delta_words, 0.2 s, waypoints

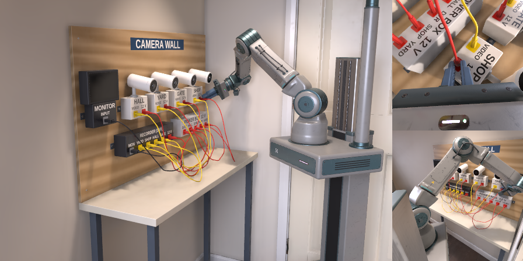R 46 242 2145, -88 47 -12, -30 -73 -61, 11. Base. Camera 542, 0 19 98, 100 0 0

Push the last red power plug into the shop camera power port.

R left 10 away 4 cw 1 close 11 B500500501
